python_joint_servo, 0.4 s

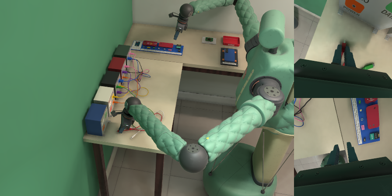R joints 128 81 -116 131 -90 85 -130, 590 -423 201, 26 0 -97, -2 -100 0, 23. L joints 94 55 -105 108 -111 70 -110, 817 309 15, 34 7 -94, 20 -98 0, 10. Torso joints 549. Base. Camera 492 1458 1366, 11 -72 -68, -99 -16 1
right.servo_j([2.233, 1.415, -2.032, 2.284, -1.578, 1.477, -2.261])
right.gripper.move(0.023)
left.servo_j([1.647, 0.952, -1.827, 1.877, -1.933, 1.227, -1.926])
left.gripper.move(0.010)
torso.move(0.549)
base.move(0.000, 0.000, 0.000)

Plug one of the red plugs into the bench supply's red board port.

right.servo_j([2.231, 1.415, -2.033, 2.284, -1.581, 1.475, -2.261])
left.servo_j([1.681, 0.912, -1.812, 1.891, -1.896, 1.256, -1.941])
left.gripper.move(0.000)
torso.move(0.550)
